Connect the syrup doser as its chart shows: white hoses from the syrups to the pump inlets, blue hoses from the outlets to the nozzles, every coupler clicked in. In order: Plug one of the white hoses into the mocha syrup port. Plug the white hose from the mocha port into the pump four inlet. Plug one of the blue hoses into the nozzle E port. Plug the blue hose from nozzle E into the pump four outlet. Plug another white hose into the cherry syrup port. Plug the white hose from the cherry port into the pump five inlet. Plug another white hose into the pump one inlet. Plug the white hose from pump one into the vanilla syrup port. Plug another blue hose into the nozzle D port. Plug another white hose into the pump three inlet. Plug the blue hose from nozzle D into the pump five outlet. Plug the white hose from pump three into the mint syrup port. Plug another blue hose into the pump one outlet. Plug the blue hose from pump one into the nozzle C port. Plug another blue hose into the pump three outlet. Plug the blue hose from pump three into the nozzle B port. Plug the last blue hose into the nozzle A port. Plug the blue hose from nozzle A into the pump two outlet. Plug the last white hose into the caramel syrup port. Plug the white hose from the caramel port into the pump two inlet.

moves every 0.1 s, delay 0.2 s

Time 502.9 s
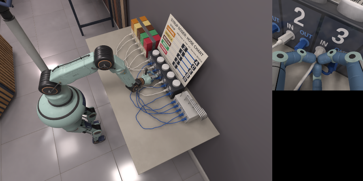C560 R533760434571532562559521422007t500488632i508505631m488506632e454660390

Rt500507495i493496496m510493492
Rt500505496i495497498m508495494
Rt500504498i497498500m506496496
Rt500502498i499499500m504496497
R500500501t500496499i506503501m498500498
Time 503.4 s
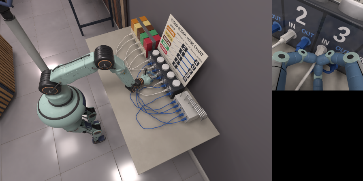C560 R532761434571532562559521422002t500489632i505503630m490507633e454660390

R500497499t500489500i513508502m491504499
R499492494t500487502i515509502m489506500
R494486489t500490501m488506502
R486480485t500496500m491505502
R477474483m494504501
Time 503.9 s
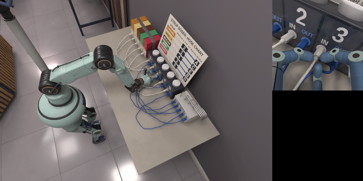C560 R531759433571532562559521422020t500480633i515508632m484509631e453659389

R468470485m500501500
R461468487t500491501i509506503m494504502
R459469488t500488506i513508508m491506507
R460471490t500488507
R463473491m494503505
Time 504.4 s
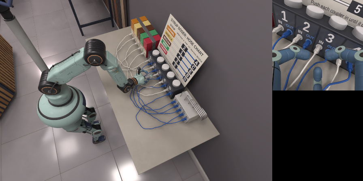C560 R517745425571532562559521422036t500475633i522512633m476514633e445643384

R471478493t500497502
R479484494t500497501
R486490496t500499500
R494496499
Rt500501499
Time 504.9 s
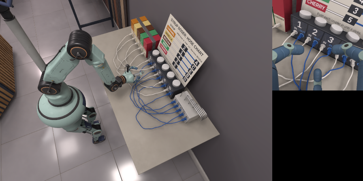C560 R500732420571532562559521422060t500462640i533519640m467519640e432628381

Rt500500501
Rt500500501
R503505497499500500500t500506496i490494492m510494492
R508514493496500499500t500512492
R512520490492499497500i491494494m509495494
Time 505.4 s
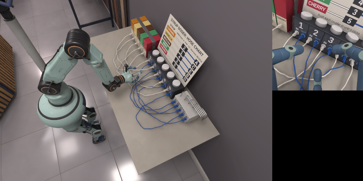C560 R498731419571532563559521422061t500462641i533519640m467519640e431627380

R514521489487499496500i493496498m507496498
R513519490483499495500
R511516491482499495500t500502500i495497500m505497500
R511514491482500495500t500504500
R512513490482500495500t500504499i498499499m502499499
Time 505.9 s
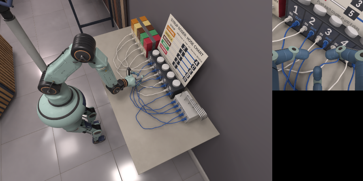C560 R504741415572539557561502421033t500474633i521512633m479512633e437633380

R513512489481500495500t500507497i493496495m507496495
R513510488482500495500t500501499i498499498m503499498
R513508488482500495500t500503499i494496497m507496497
R514507488482500495500t500499502i503502503m497502503
R514506488482501495500
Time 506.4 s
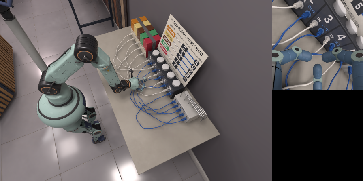C560 R511748409576548543561470426019t500480631i514508630m485508630e439635381

R515505487482501495500
R515503487482501495500
R516501487482501495500
R515501487482501495500
R515501487482501495500
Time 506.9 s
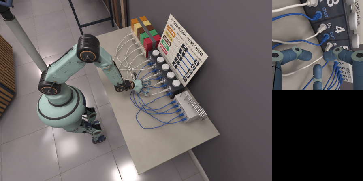C560 R520751401582551526556441441024t500479633i517510633m483510633e440637383

R516501486482502495500
R517501484482502495500
R523501479484502497500
R531501472488503499500
R535500468493503500500
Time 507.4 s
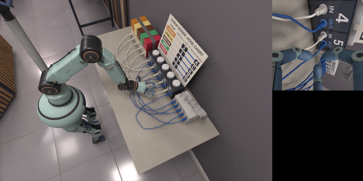C560 R529752393587548508548420464024t500479633i517510633m483510633e443640385

R533500469497502501500
R527499473499502501500
R519499480499501501500
R513499488
hold
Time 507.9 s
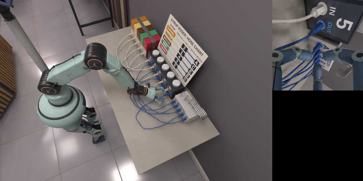C560 R546752378587549498546416472024t500479633i517510633m483510633e448646379

R501500499
hold
hold
R505504500501498497500
R511507499503496495500
R516511498504493491500
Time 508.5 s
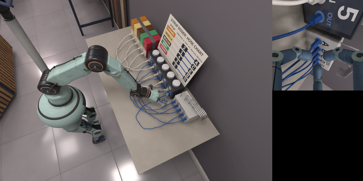C560 R549752375587549498547416473024t500479633i517510633m483510633e449648377

R518512497504491489500
R516515496504492491500
R513514495503495494500
R509512494
R506509494500499499500
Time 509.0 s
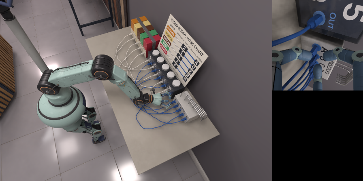C560 R558757375592536511538412472024t500479633i517510633m483510633e455660371

R502505496
hold
hold
Rt500506500i496497500m504497500
hold
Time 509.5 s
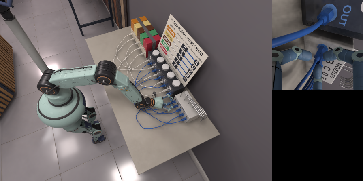C560 R560761373593534514536411472024t500479633i517510633m483510633e457666369

R501500501i495497500m505497500
Rt500504500i495497500m505497500
Rt500504500i496498500m504498500
Rt500501499i497499498m503499498
Rt500505496i491495494m508495494
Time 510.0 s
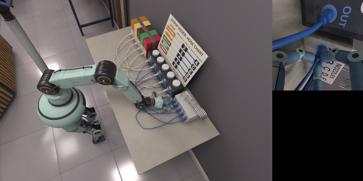C560 R561761373593534514536411472011t500486633i512506633m488506633e457666369

Ri493496494m507496494
Rt500505497i492496495m507496495
hold
Rm507496495
R501500500t500505497i492496495
R501500501
Rm508496495
hold
Rt500506496i491495494m509495494
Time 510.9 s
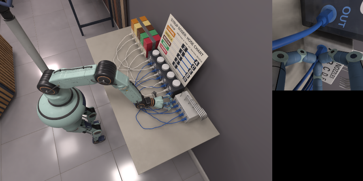C560 R561761373593534514536411472006t500488632i510505632m490505632e457666369

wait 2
R501500501
R502499501
R505499503
R508499504
R510499506
R512499507
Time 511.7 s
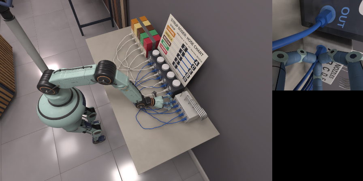C560 R561761373593534514536411472006t500488632i509505632m490505632e457666370

R513498507t500508496i490494493m512494493
R513498508t500511495i487493491m514493491
R513499507t500513494i485492489m517492489
R514501505t500513493i484491488m518491488
R514502504
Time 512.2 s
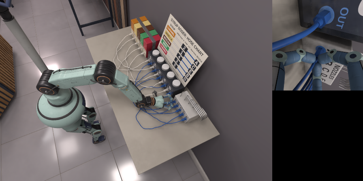C560 R561761374593535513537412472007t500487631i509505630m489505631e457666370

R512502504
R508502503
R502501501
R500500500
R499501500i486492488m516492488
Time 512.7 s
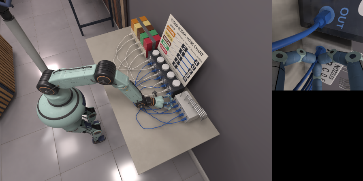C560 R561761374593534514537411472007t500487631i508505631m489505631e458666370

Rt500511493i488493490m515493489
R500501500t500509494i490494492m513494491
Rt500506496i493496495m510496494
Rt500504498i496497498m506497497
Ri496498498
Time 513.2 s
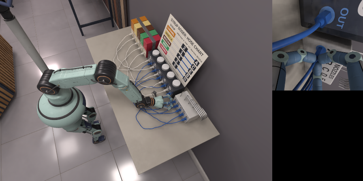C560 R561761373593534514536411472006t500488632i508505631m490505633e457665370

Rt500500499i500500499m502500498
R501499500t500493499i507504500m495504499
R497495502t500488501i512507501m490506500
R491489504t500489500m489506500
R482481502
R475476497
R469471489m499501500
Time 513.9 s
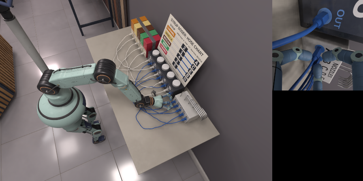C560 R559759374593534514536411472025t500478633i517510633m483510632e456663370

R465469483t500496500i504502499m496502500
R462468479t500490504i513507507m488507508
R462470478t500487508m488507508
R465473479
R469476481
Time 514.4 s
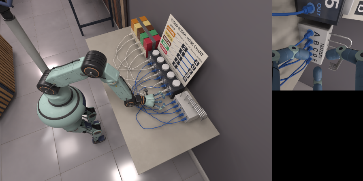C560 R542744367593534514536411472040t500472633i524514634m476514634e446644366

R477481486t500497502
R484486490t500499500
R491493494t500500499
Rt500501499
Rt500499500
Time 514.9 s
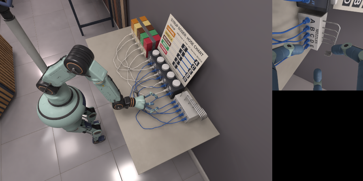C560 R527732358593534514536411472060t500461641i533519640m467519640e435631361

Rt500499500
hold
hold
hold
hold
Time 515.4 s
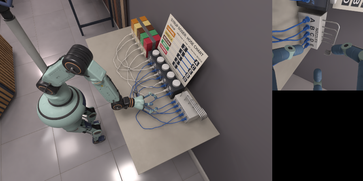C560 R526731358593534514536411472060t500461640i533519640m467519640e434631361

hold
hold
hold
hold
hold
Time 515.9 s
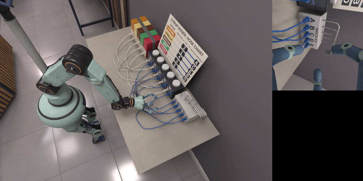C560 R526731358593534514536411472060t500461640i533519640m467519640e434631361

done
